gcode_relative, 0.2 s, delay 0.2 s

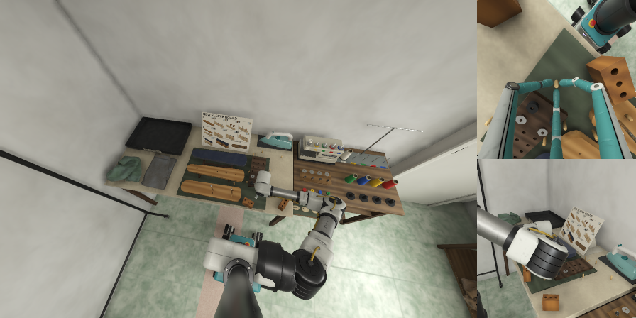R 424 -50 841, 0 -1 -100, -23 97 -1, 16, tips 0 -15 199, 12 7 199, -12 7 199. Base. Camera 42 8 1993, 48 12 -87, 23 -97 0

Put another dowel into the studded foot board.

G91 G1 X0.0 Y0.0 Z0.0 A0.0 B0.0 C0.0 S18.4
M100 (thumb) 0.0 1.2 0.3
M100 (index) -0.6 -1.0 0.2
